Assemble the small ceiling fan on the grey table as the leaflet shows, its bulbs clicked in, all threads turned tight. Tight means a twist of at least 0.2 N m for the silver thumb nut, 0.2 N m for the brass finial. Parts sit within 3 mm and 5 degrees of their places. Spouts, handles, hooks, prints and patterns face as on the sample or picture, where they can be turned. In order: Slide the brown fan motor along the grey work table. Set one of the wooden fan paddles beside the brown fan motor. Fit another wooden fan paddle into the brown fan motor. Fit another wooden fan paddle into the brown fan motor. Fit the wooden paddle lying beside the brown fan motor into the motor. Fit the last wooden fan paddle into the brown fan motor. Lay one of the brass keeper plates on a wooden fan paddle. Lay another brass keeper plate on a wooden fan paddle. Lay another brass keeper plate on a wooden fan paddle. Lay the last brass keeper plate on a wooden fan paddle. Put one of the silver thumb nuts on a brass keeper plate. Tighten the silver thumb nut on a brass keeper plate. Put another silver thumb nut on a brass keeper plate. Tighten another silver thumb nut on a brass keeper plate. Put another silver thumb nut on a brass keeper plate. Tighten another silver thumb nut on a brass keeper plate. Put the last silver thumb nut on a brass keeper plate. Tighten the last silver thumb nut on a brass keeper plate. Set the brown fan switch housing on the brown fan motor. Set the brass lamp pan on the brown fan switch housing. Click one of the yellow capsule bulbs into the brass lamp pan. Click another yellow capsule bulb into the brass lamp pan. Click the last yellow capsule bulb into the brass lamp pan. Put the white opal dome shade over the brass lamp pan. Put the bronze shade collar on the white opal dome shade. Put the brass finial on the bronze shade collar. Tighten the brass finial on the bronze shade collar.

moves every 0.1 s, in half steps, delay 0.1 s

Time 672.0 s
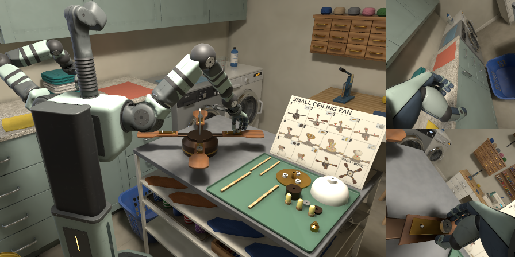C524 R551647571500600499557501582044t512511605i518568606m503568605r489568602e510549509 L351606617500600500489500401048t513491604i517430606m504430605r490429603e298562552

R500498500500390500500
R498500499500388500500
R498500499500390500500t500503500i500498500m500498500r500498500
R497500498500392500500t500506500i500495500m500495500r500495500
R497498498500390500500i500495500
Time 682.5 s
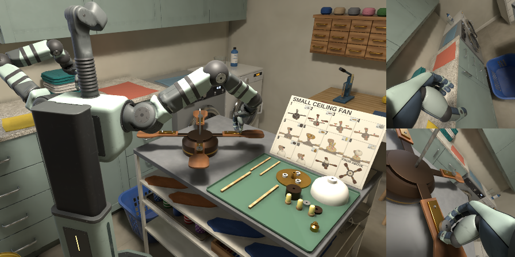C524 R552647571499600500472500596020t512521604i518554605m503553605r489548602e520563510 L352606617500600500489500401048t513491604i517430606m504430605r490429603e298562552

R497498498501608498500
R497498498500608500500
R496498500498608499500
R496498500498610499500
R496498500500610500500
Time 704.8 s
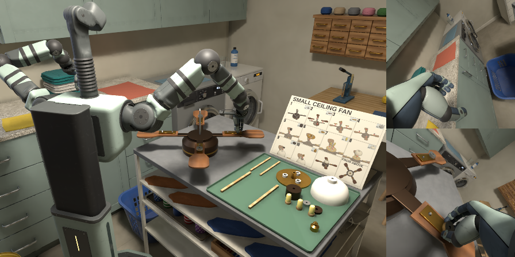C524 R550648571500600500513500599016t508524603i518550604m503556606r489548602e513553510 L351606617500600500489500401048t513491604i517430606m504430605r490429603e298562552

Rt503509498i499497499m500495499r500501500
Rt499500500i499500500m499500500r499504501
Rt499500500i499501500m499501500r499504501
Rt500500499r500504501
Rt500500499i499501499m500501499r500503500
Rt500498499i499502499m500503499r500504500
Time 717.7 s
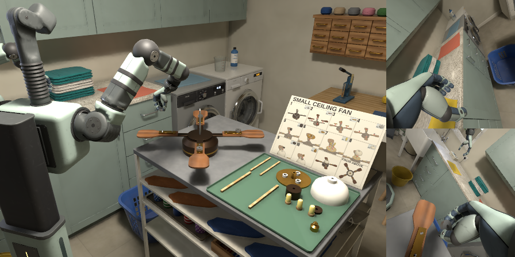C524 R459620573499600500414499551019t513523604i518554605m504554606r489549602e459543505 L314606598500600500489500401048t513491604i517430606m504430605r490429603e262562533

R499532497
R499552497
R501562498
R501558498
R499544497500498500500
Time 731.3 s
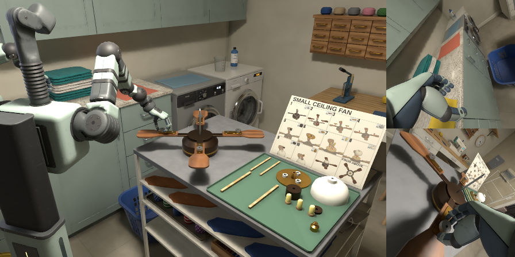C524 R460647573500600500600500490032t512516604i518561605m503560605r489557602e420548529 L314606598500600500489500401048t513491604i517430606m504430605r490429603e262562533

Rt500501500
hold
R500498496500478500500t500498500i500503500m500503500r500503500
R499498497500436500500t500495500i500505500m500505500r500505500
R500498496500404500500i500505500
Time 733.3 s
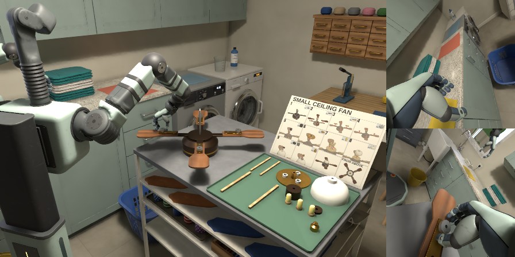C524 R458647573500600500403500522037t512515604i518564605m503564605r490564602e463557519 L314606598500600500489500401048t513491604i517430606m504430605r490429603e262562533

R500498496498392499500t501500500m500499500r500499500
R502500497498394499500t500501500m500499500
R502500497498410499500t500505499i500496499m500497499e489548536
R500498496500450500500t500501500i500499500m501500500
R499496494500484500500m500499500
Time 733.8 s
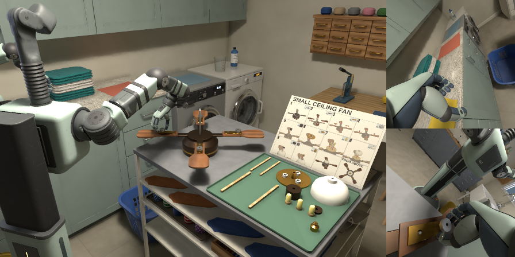C524 R459647574500600500422500438032t513518604i518562605m503562605r490563602e463573530 L314606598500600500489500401048t513491604i517430606m504430605r490429603e262562533

Rt500498500
Rt500502500i500498500m500498500r500497500
Rt500504500i500495500m500495500r500495500
hold
Rt500504500i500495500m500495500r500495500
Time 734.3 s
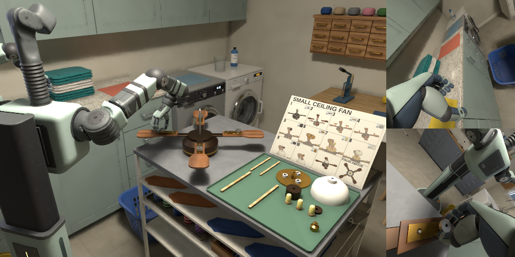C524 R459647573500600500423500436027t513520604i518559605m503559605r490559602e463573531 L314606598500600500489500401048t513491604i517430606m504430605r490429603e262562533

Rt500504500i500495500m500495500r500495500
Rt500499500i500495500m500495500r500495500
Ri500499500m500495500r500495500
Rm500495500r500495500
Ri500501500m500495500r500495500
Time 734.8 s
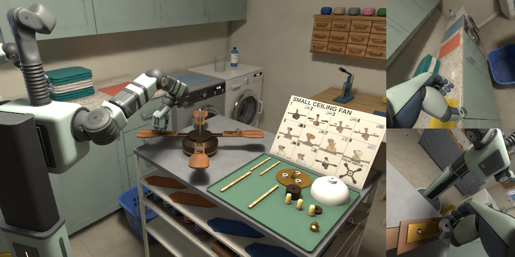C524 R459647573500600500423500436022t513520605i518556606m503553605r490552602e463573531 L314606598500600500489500401048t513491604i517430606m504430605r490429603e262562533

Rt500504499i500496499m500500499
Rt500506499m500500499
hold
R499500497500516500500i500496499m500498499
R499500497500556500500t501505499
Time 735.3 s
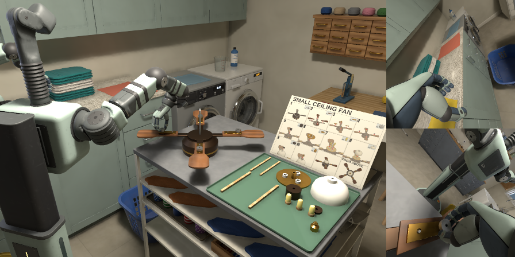C524 R459647573500600500422500437020t513521604i518555605m503552605r490548602e463573531 L314606598500600500489500401048t513491604i517430606m504430605r490429603e262562533

R499500497502592501500t501506499i500495499
R499498497502606501500
R498498496502610501500
R497500498500608500500t502508499
R497500498500610500500t503509498
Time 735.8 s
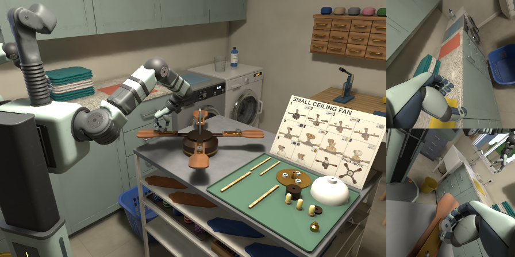C524 R459647573500600500401500516020t511520604i518554605m503552605r490548602e464561521 L314606598500600500489500401048t513491604i517430606m504430605r490429603e262562533

R497498498502608501500t504510498i499496499
R498498496502608501500
R498498496500606500500
R495498497500608500500
R495498497500610500500
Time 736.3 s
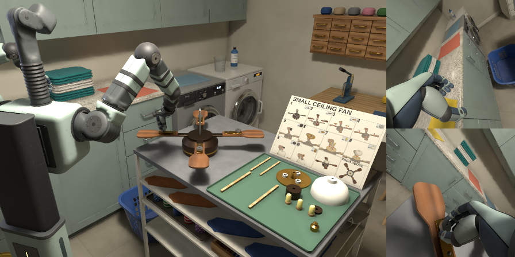C524 R459647573500600499459500591019t511522604i517554606m503552605r490548602e459546510 L314606598500600500490500401048t513491604i517430606m504430605r490429603e262562533

R495498497502606501500
R495498497502604501500
R495498497500602500500t505507498i500493498m500496499e404490539
R495498497500602500500
R497498498500602500500
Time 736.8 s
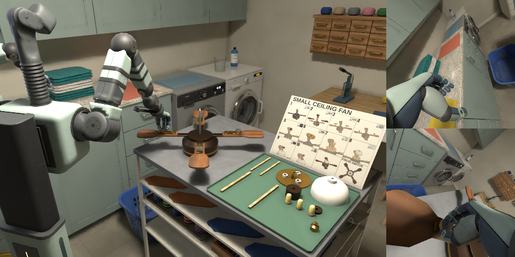C524 R460647572500600500551500586019t512523604i518556606m503553605r490548602e438539514 L314606598500600500490500401048t513491604i517430606m504430605r490429603e262562533

R497498498500606500500
R497498498500608500500
R498498499500610500500t501507499i499492498m501498500e478540545
R498500499502600501500
R500500500502562501500
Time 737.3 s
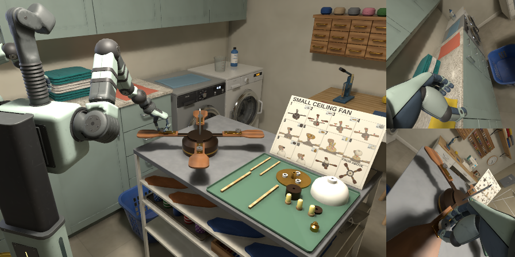C524 R460647572500600500600500508019t514522604i518555606m503552605r490548602e420545525 L314606598500600500490500401048t513491604i517430606m504430605r490429603e262562533

R498498499
hold
Ri500495498m500499499
Rt501506499i500496499
Ri500495499m500499499
R500500500
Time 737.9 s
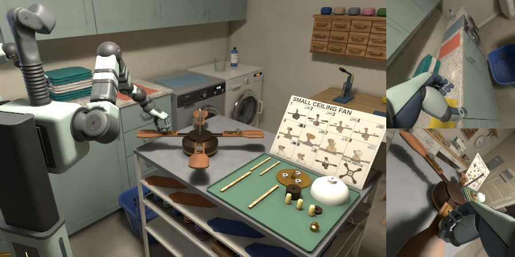C524 R460647572500600500600500490020t513522604i518555606m503552605r490548602e421548528 L314606598500600500489500401048t513491604i517430606m504430605r490429603e262562533

R500500500
hold
Rt502507498i500494498
Rt502508498i500493498
hold
Rt501503499i500497499
Rt500499500i499500500m500501500
Ri500501500r500501500
Rt500499500i500501500m500501500
Rt500499500i500501500m500501500r500502500
Rt500498500i500502500m500502500r500503500
Rt500495500i500506500m500506500r500506500
Rm500510499r500510500
Rt500497500m500507499r500511500
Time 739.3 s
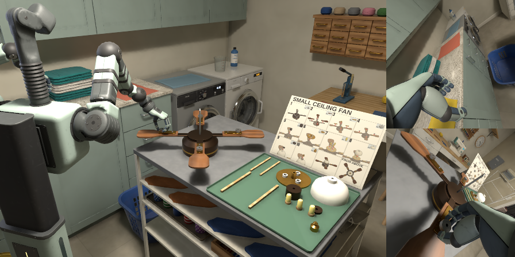C524 R460647573500600500600500491026t512519604i518559606m503556606r490552602e421548529 L314606598500600500490500401048t513491604i517430606m504430605r490429603e262562533

R502500497500502500500m500503500
Ri500500499
R501500498500500500500t500501500
R499498497500472500500t500497500i500503500m500503500r500504500
R499498497500430500500t500495500i500505500m500505500r500506500
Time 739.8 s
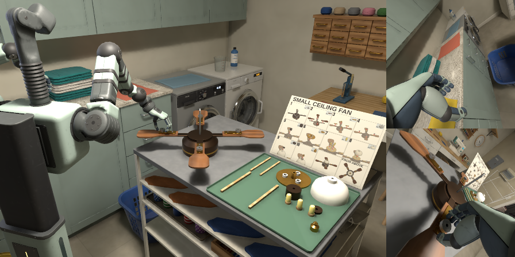C524 R460647573500600500599500490034t512516604i518562605m503562605r490562602e421548529 L314606598500600500489500401048t513491604i517430606m504430605r490429603e262562533

R499498497500402500500
R499500497500392500500
R499500497500394500500
R500500500500396500500
R500500500500396500500e584490461
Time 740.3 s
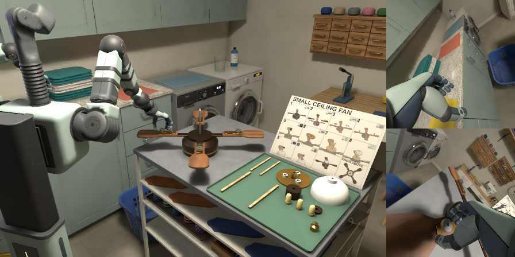C524 R459647572500600499576500565044t512511604i518567605m503567605r490568602e429540519 L314606598500600500489500401048t513491604i517430606m504430605r490429603e262562533

R500500500500396500500
R500498500501394498500e592516466
R501498498501394498500
R501500498500390500500
R500500500500390500500
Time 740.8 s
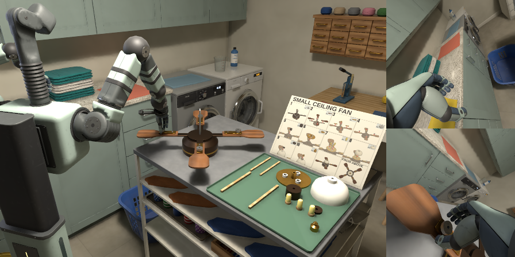C524 R458647573500600500492500600044t512511604i518567605m503567605r490568602e452542510 L314606598500600500489500401048t513491604i517430606m504430605r490429603e262562533

R499500497500390500500
R499500497501392498500
R499500497501392498500t500504500i500497500m500497500r500497500
R498500496498390499500t500505500i500495500m500495500r500495500
R498498496498390499500t500502500i499500500m500499500r500495500
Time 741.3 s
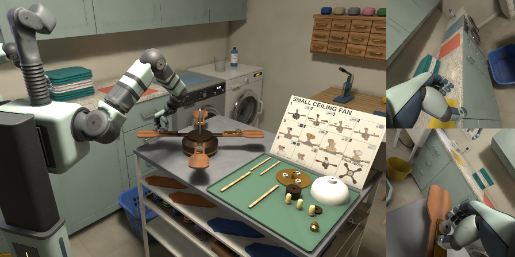C524 R458647574500600501413500548043t512511604i518567605m503567605r490568602e464554515 L314606598500600500489500401048t513491604i517430606m504430605r490429603e262562533

R500498496498394499500t501505500i500498500m500499500
R500500496498394499500t501500500m500499500r500499500
R500500496498394499500t500501500i500499500m500499500r500499500
R500498496498412499500t500505500i500497500m500497500
R502498497498452499500t499500500i499500500m500499500
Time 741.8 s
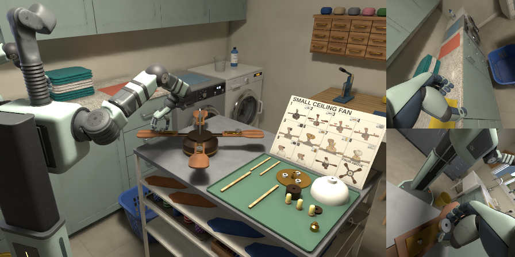C524 R459647573500600501411500454036t513516604i518564605m503564605r490563602e464570529 L314606598500600500489500401048t513491604i517430606m504430605r490429603e262562533

R500498496t500504500i500497500m500498500
Rt500498500i500499500m500499500
Rt500503500i500497500m500497500r500497500
Rt500504500i500495500m500495500r500495500
Rm500495500r500495500
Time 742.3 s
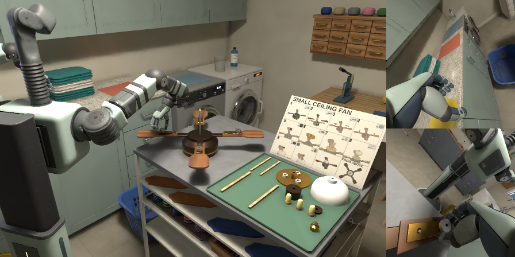C524 R459647573500600500423500436031t513518604i518561605m503561605r490562602e462573531 L314606598500600500489500401048t513491604i517430606m504430605r490429603e262562533

Rt500504500i500495500m500495500r500495500
Rt500499500i500495500m500495500r500495500
Ri500497500m500495500r500495500
Ri500501500m500495500r500495500
Rm500495500r500495500
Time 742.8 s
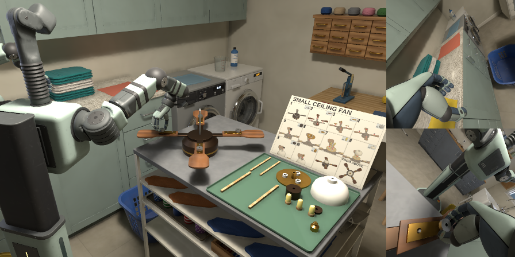C524 R459647573500600500423500436022t513520605i518555606m503553605r490554602e462573531 L314606598500600500489500401048t513491604i517430606m504430605r490429603e262562533

Rm500494500r500495500
Rt500505499i500496499m500499499
hold
Rt500506499i500495499m500499498r500498500
R501500498502520501500m500498499
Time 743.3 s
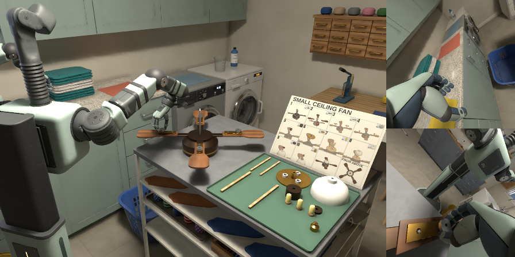C524 R459647573500600500423500436020t512521604i518555605m503551606r490548602e462573531 L314606598500600500489500401048t513491604i517430606m504430605r490429603e262562533

R499500497502560501500m500497499
R498500496502594501500t501506499i500495499
R499500497502606501500
R499498497500608500500i500497500e503436450
R497498498500608500500t503508499
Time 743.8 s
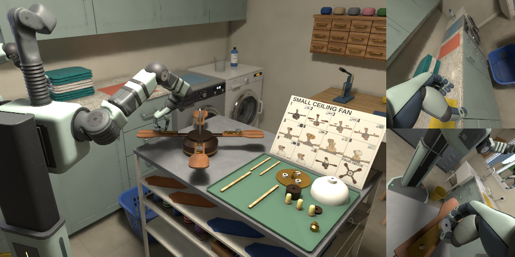C524 R459647574500600500401500489019t511521604i518554605m503551605r490547602e464564524 L314606598500600500489500401048t513491604i517430606m504430605r490429603e262562533

R497500498502610501500t503509498i499496499
R497500498502610501500t504510498
R496498495502608501500
R495498497502606501500
R495500497499606502500
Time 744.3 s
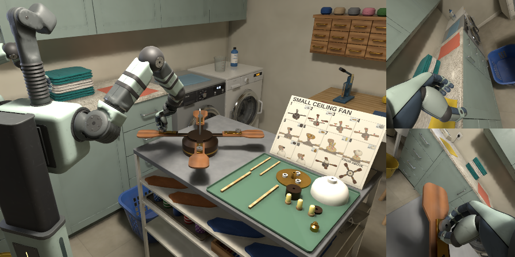C524 R459647574500600500436500577019t511520604i517554605m503551605r490546602e461549511 L315606598500600500489500401048t513491604i517430606m504430605r490429603e262562533

R493498496499608502500
R493498496500608500500
R492498497502604501500
R492500497502604501500e420492537
R492500497500606500500i500494498e429504541
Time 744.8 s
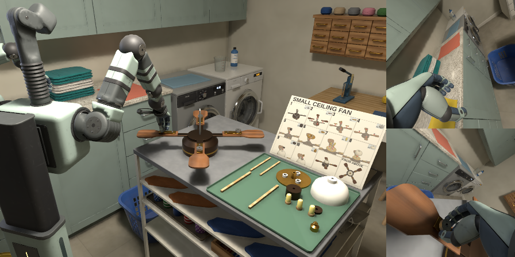C524 R460647573500600499527500596019t511522604i517555605m503552606r490546602e444539512 L315606598500600500490500401048t513491604i517430606m504430605r490429603e262562533

R494498498500608500500
R496498500502608501500
R496498500502608501500
R497498501500612500500
R497500501500594500500
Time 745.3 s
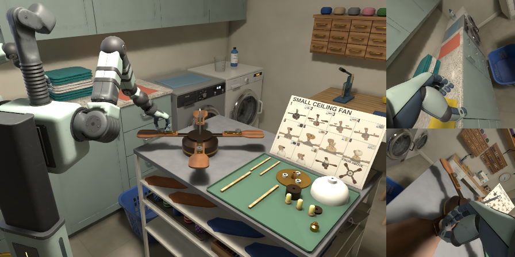C524 R460647572500600500594500533019t512522604i518555605m503552606r490546602e425543523 L314606598500600500490500401048t513491604i517430606m504430605r490429603e262562533

R497498501500552500500
R497498501500518500500
hold
hold
Rt502505499i500496499m500498499
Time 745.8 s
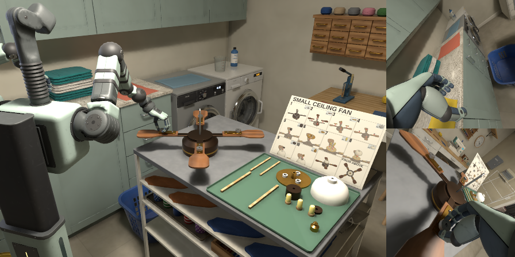C524 R460647572501600500599499490019t512522604i518555605m503552606r490546602e422548529 L314606598500600500489500401048t513491604i517430606m504430605r490429603e262562533

Rt500501500i500499500m500499500
R499498502501500503500t500499500i500501500m500501500r500501500
hold
Rt501499500i500501500m500501500r500502500
Rt501499500i500501500m500501500r500502500
Rt501496500i500504500m500504500r500505500
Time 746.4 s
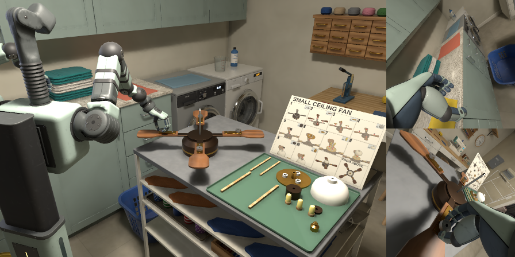C524 R460647573500600500599500490023t512520604i518557605m503554606r490548602e422548529 L314606598500600500490500401048t513491604i517430606m504430605r490429603e262562533

R499500497t500494500i500506500m501510499r500509500
Rt500496500i500505500m501511498r500510500
Rt500499500i500502500m501506499r500511500
Rm500501500
Rm500498501
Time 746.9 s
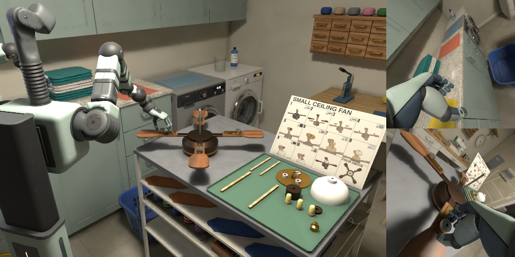C524 R459647573500600500599500490035t512516604i518562605m503564605r490560602e422548529 L314606598500600500490500401048t513491604i517430606m504430605r490429603e262562533

R502500497500484500500t500498500i500503500m500501500r500504500
R501500498500444500500t500495500i500505500m500505500r500506500
R499498497500408500500i500505500m500505500
R499496497501394498500
R498498499501394498500
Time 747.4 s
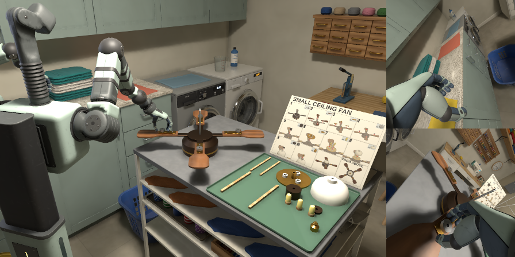C524 R459647573500600499594500535042t512512604i518567605m503567605r490568602e424544524 L314606598500600500489500401048t513491604i517430606m504430605r490429603e262562533

R500500500500394500500
R500502500500398500500e584490456
R500500500500398500500e578500462
R500498500500396500500
R500498500501392498500
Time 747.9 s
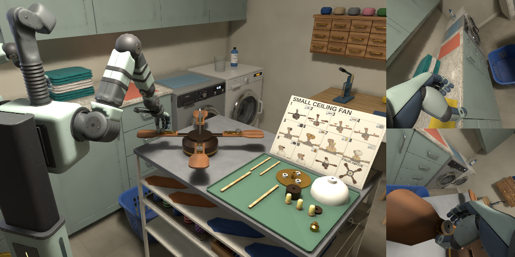C524 R458647573500600499527501596044t512512604i518567605m503568605r490568602e443539513 L314606598500600500489500401048t513491604i517430606m504430605r490429603e262562533

R499500497501392498500
R501500498500390500500
R500500500500390500500
R498500499500392500500
R498500496500392500500t501503500i500498500m500498500r500498500
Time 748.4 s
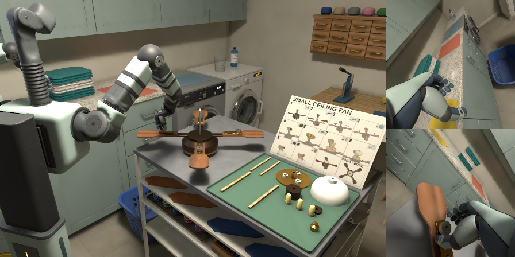C524 R458647574500600500435500576044t512512604i518567605m503568605r490568602e462548510 L314606598500600500489500401048t513491604i517430606m504430605r490429603e262562533

R499498494498390499500t501505500i500495500m500495500r500495500
R500498496498392499500m500495500
R500500496498394499500t500504500i500498500m500499500r500496500
R500500496500394500500t500508499i500496499m500498499
R500500496500392500500t499500500i500499500m500499500
